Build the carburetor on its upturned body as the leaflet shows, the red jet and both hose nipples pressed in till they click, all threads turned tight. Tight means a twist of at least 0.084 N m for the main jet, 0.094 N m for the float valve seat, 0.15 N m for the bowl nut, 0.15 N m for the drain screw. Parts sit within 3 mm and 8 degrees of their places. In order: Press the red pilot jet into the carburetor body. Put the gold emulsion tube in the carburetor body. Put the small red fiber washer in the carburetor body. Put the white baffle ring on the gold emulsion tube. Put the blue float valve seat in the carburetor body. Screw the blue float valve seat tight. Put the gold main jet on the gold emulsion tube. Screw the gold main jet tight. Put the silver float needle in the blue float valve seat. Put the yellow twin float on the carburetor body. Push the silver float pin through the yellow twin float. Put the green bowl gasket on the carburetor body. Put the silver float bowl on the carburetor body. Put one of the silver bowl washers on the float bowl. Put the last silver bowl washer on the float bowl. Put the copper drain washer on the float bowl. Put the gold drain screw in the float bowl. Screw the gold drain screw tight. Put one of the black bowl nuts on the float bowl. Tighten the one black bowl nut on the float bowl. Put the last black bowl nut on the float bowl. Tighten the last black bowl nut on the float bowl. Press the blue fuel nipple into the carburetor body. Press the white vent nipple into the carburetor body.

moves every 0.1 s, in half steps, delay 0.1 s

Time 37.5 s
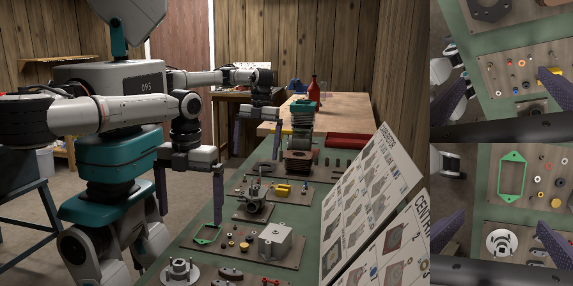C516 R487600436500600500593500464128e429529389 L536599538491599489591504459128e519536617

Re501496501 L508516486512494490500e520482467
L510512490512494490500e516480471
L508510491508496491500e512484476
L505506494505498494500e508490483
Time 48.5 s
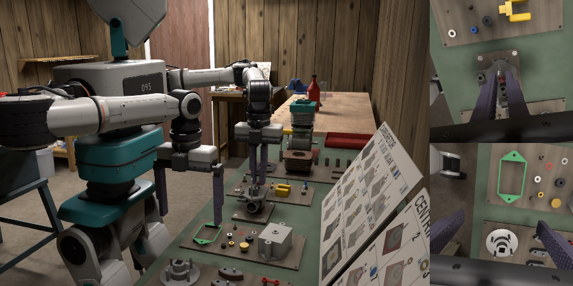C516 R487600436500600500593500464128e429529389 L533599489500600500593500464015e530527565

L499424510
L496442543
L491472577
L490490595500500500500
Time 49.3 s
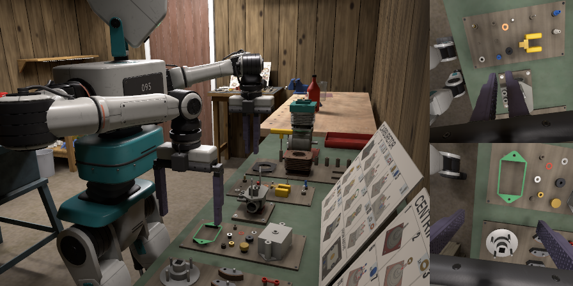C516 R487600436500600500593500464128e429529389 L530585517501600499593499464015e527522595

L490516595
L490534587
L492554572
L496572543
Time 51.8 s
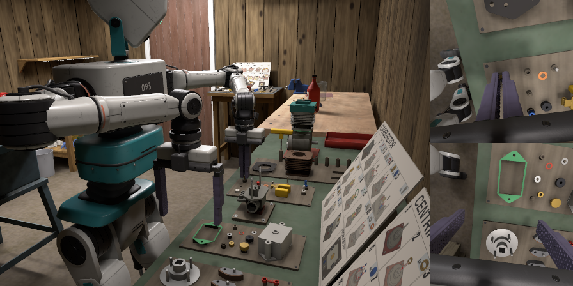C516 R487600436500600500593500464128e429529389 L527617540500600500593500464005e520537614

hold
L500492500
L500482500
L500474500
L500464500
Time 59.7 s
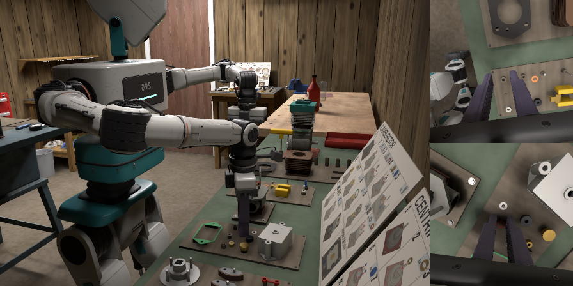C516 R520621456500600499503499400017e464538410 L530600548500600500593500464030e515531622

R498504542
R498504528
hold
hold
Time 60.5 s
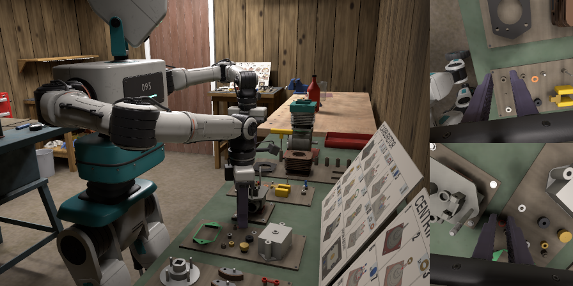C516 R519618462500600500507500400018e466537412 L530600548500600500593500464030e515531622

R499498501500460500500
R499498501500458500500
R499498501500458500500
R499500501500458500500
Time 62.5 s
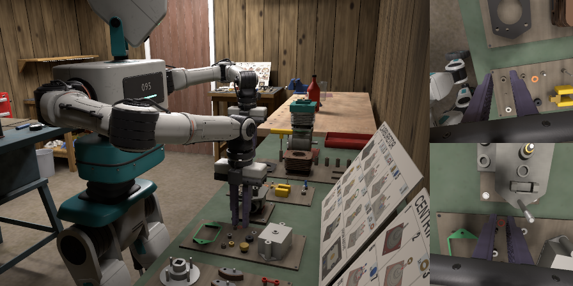C516 R518621463500600500590500456018e466539412 L530600548500600500593500464030e515531622

R497502503
R486502509
R474502514e494490492
R465502517e493492490 Le500496500
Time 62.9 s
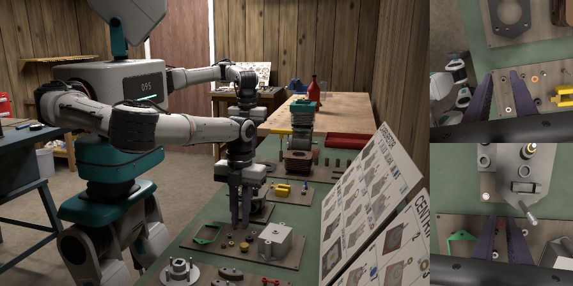C516 R517621464500600500590500456018e465538411 L530600548500600500593500464030e515532622

R462504517
R460504520
R461504518
R458504521
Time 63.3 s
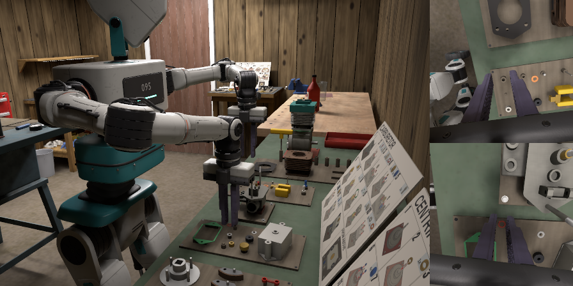C516 R509621468501600500590499456017e464538409 L530600548500600500593500464030e515531622

R458504521
R460504520
R460504520
R462504520
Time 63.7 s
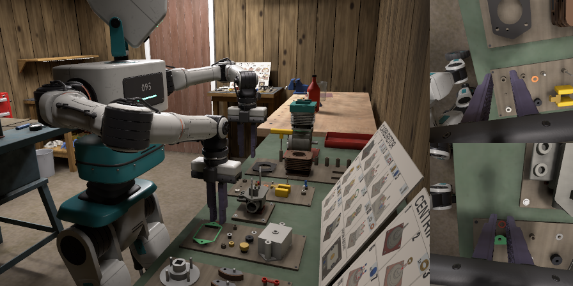C516 R501621471501600499590499456017e463538409 L530600548500600500593500464030e515531622

R467504518
R478504512
hold
hold
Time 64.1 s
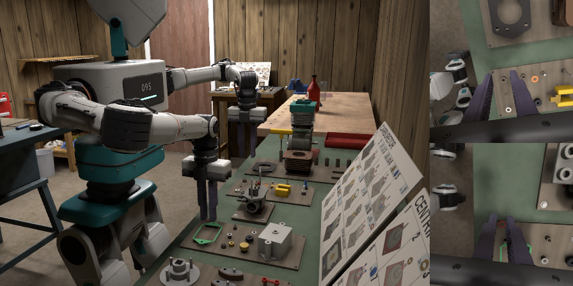C516 R496621474501600499590499456017e463538409 L530600548500600500593500464030e515531622

hold
R496502502501506501500
R494502503501510501500
R490502505
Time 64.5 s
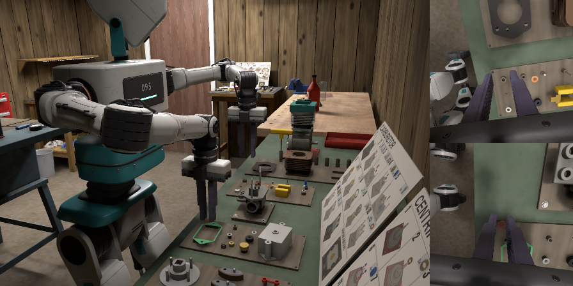C516 R496621474500600500589500453018e463538408 L530600548500600500593500464030e515531622

R486502506500502500500
R485502508
R486502509
R492502506
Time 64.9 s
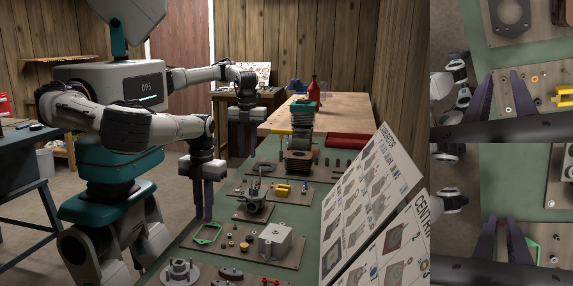C516 R493621476500600500588500452018e463538409 L530600548500600500593500464030e515531622

R496502502
hold
hold
R500490500500494500500
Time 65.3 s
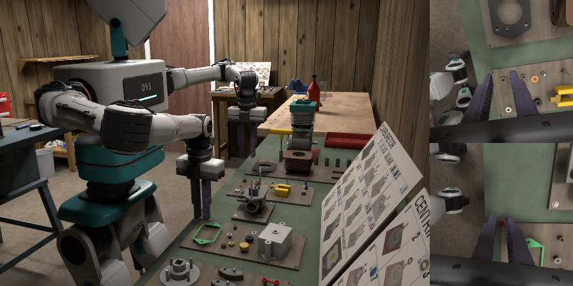C516 R492621476500600500588500452018e463538409 L530600548500600500593500464030e515531622

R499480501500488500500
R500482500500474500500
R500492500500460500500
R501498501500456500500e504488504
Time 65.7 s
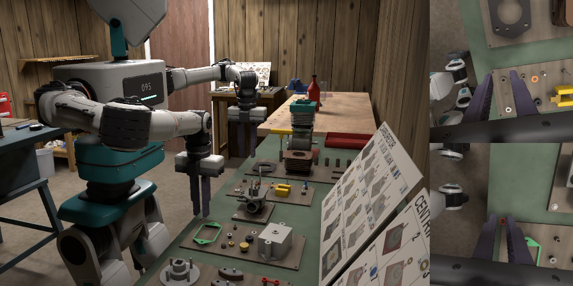C516 R491618476500600500594500465018e463537408 L530600548500600500593500464030e515531622

R500500503500456500500
R499500501500454500500
R499500501500454500500
R499500501500456500500
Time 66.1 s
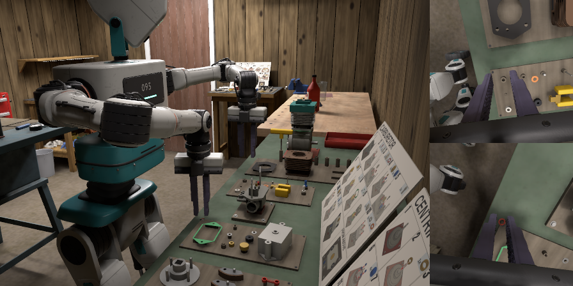C516 R491618477500600500600500499018e463535409 L530600548500600500593500464030e515531622

R499500501500456500503
R499500501500460500500
R499500501500466500500
R500500500500480500500
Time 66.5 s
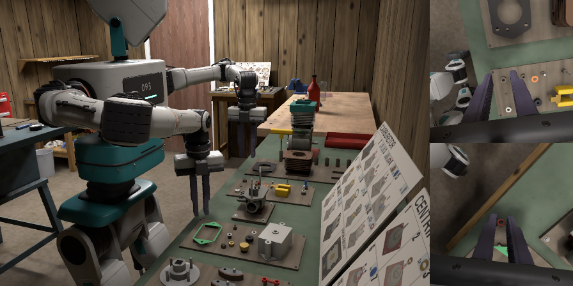C516 R491618477500600500595500530018e463535409 L530600548500600500593500464030e515531622

hold
hold
hold
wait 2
R499510501500494500500
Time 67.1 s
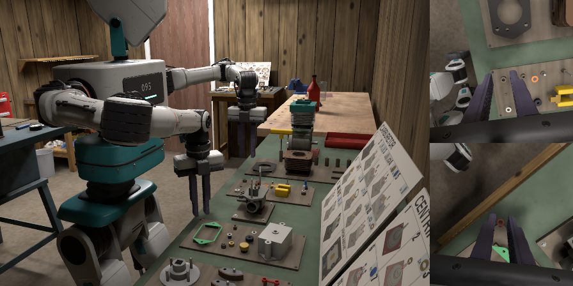C516 R491618477500600500593500536021e463535409 L530600548500600500593500464030e515531622

R499518501500490500500
R500520500500492500500
R500516500
R500510500
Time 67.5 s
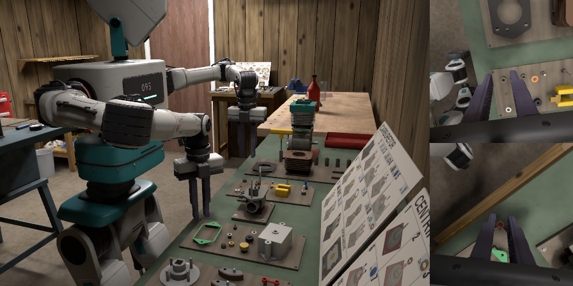C516 R491622477500600500591500541021e464537409 L530600548500600500593500464030e515531622

hold
hold
R500500500500500500490
hold
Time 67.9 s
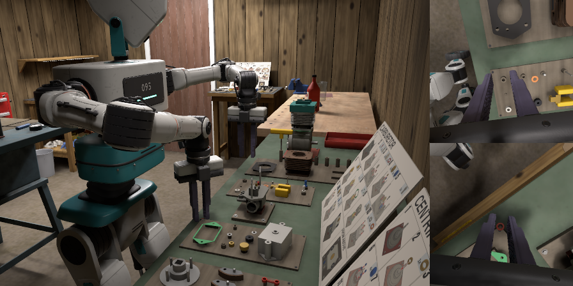C516 R491623477500600500591500541021e464537409 L530600548500600500593500464030e515531622

hold
hold
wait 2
R499484501
R500466500501500501500
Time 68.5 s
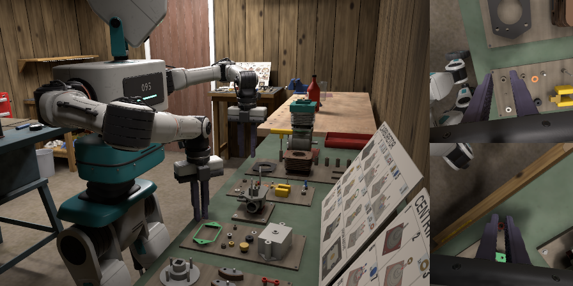C516 R491622477500600500591500541012e464536409 L530600548500600500593500464030e515531622

R503448491503494506500
R506442479507486510500
R516464457516470521500
R523490434524454530500
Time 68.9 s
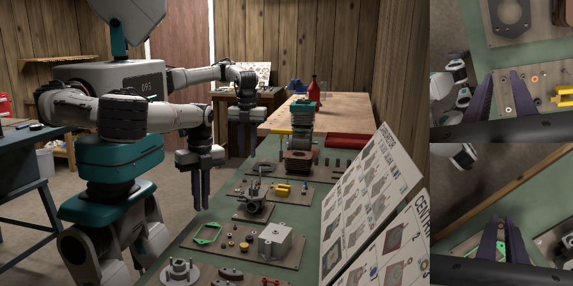C516 R492611474495600504588503548012e459533405 L530600548500600500593500464030e515531622

R527502421529448533500
R526502420531446534500
R525500421529446533500
R526500423526448530500
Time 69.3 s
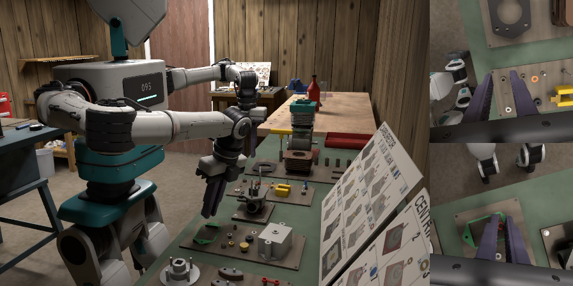C516 R498611457465592518562508578012e460539406 L530600548500600500593500464030e515531622

R522502430523454528500
R519502439519458523500
R517504447515464519500
R512518464509476514500
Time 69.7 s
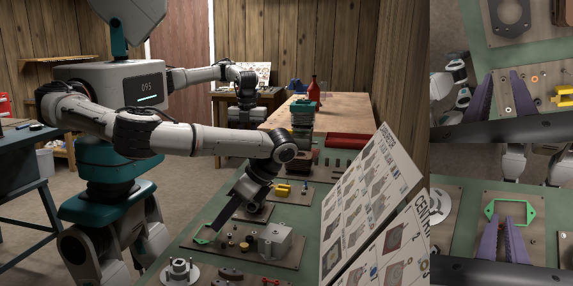C516 R503611443442579519532501595012e471544419 L530600548500600500593500464030e515531622

R507528481502488507500
R501520493499494501500
R500506497
hold
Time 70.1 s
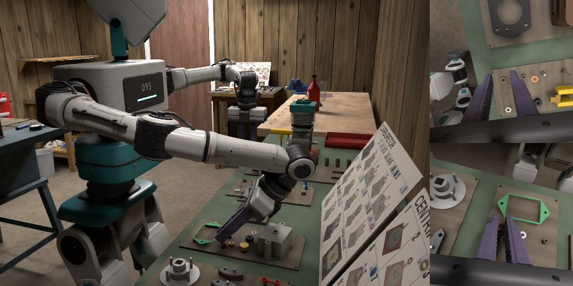C516 R504615439436575517524499597012e473547424 L530600548500600500593500464030e515531622

hold
hold
R501508499
R503516500
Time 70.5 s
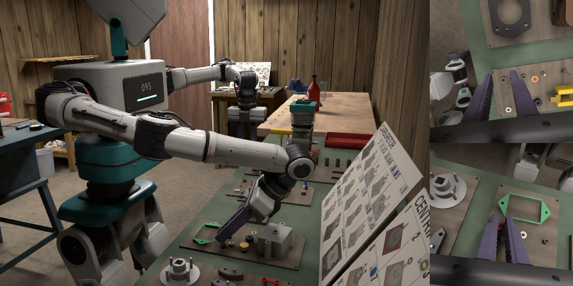C516 R504615439437576516524500597012e474547424 L530600548500600500593500464030e515531622

R501518501
R501514501
hold
R500502500
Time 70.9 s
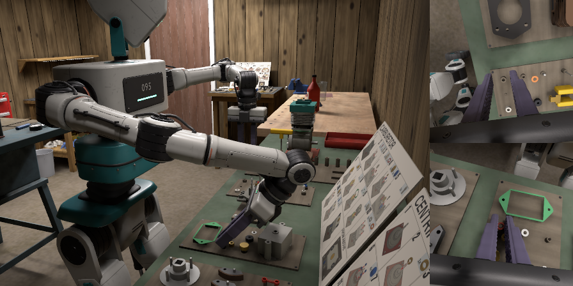C516 R504618439436576516524500597012e474549426 L530600548500600500593500464030e515531622

hold
hold
R500502500500500500509
hold
hold
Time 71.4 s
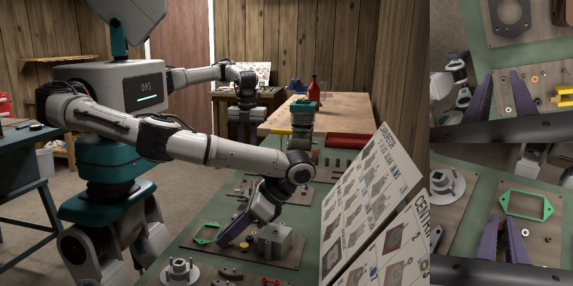C516 R504618439436576516524500597021e474549426 L530600548500600500593500464030e515531622

hold
hold
hold
R501502499498500490500
R501504499495500479500
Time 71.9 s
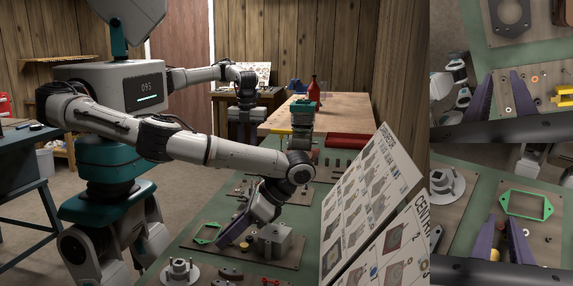C516 R504619439438577515524500597021e473548423 L530601548500600500593500464030e515531622

R501504499492500468500
R501504499489500459500
R503502500489500454500
R501502501490500452500e431468433
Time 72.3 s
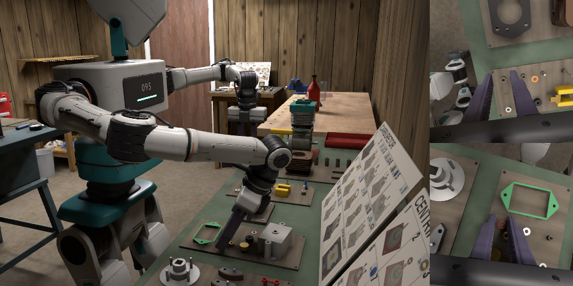C516 R505620438464593508524501597021e460542407 L530600548500600500593500464030e515531622

R501502501490500455500
R503500500490500458500
R503498503493500466500
R500500503495500476500
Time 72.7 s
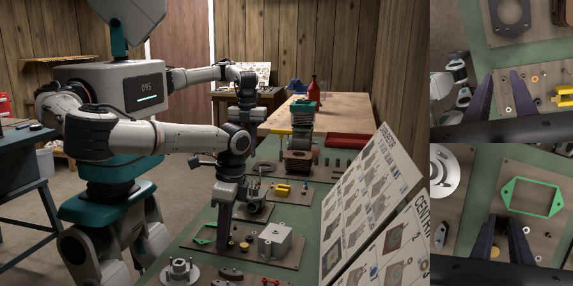C516 R505619439495600501524500597021e448538397 L530600548500600500593500464030e515531622

R501500501498500487500
hold
R500500500
hold
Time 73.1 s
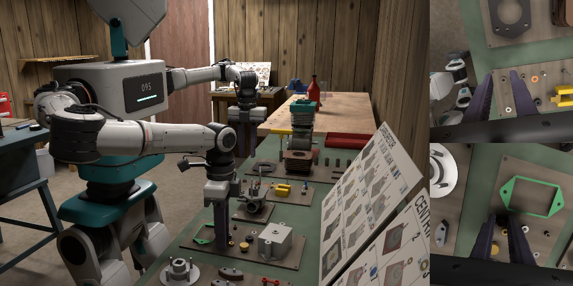C516 R506619439500600500524500597021e445538395 L530600548500600500593500464030e515531622

hold
hold
R501502499
hold
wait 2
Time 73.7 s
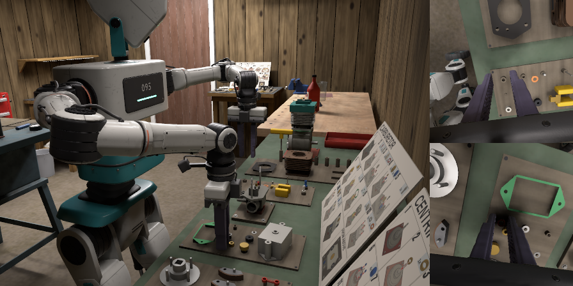C516 R506620438500600500524500597021e446538395 L530600548500600500593500464030e515531622

R500500500500500500490
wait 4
R500500500500500500497
hold
hold
R500490500500500500496
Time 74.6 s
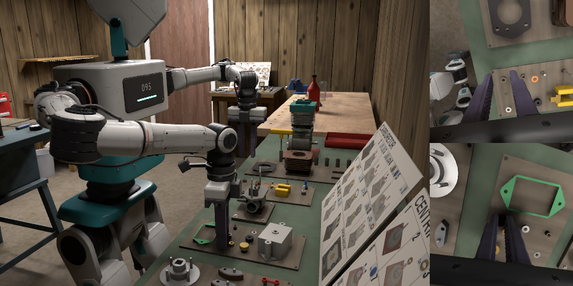C516 R506620438500600500524500597012e446538395 L530600548500600500593500464030e515531622

R500478500500500500508
R500456500
R501434501
R502414504499504501500
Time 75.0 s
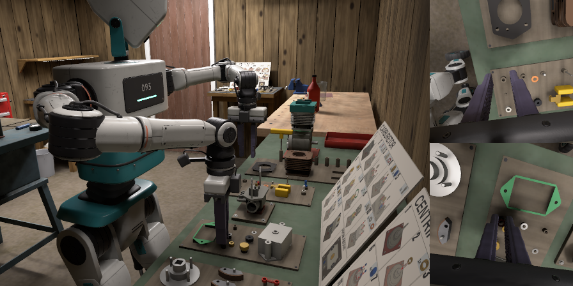C516 R506613439500600500524500597012e445534395 L530600548500600500593500464030e515531622

R506404511499512501500
R515406528499530501500
R527416544501550501500e536452529
R536440561501570501500
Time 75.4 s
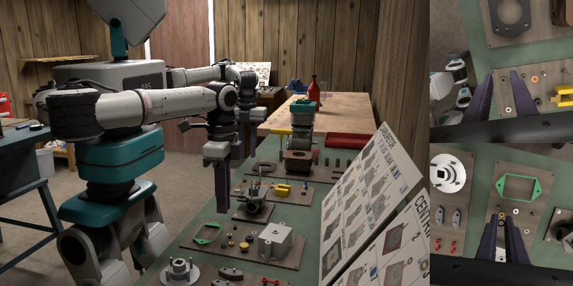C516 R508593443500600500540500592012e449524399 L530600548500600500593500464030e515531622

R542464572500582500500
R545484575499588499500
R545496575500588500500
R545502575501588499500
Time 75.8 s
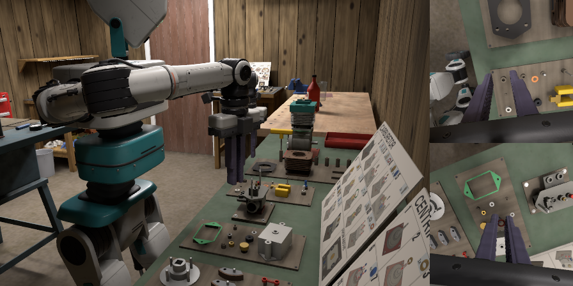C516 R517585458499600499586501552013e463520411 L530600548500600500593500464030e515531622

R543502577500588497500
R545500578500588497500
R543504574501584499500
R531534554501562499500e530506547
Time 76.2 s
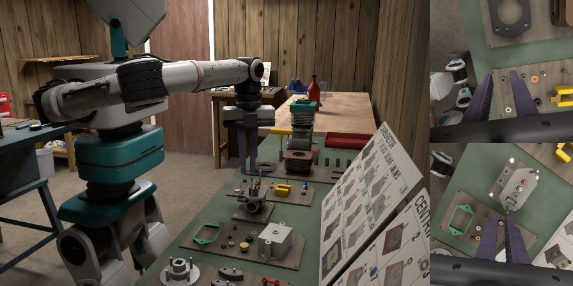C516 R526586475499600500599501488013e473519426 L530600548500600500593500464030e515531622

R518564531500538497500
R507564513500518497500
R503546503
R500524500
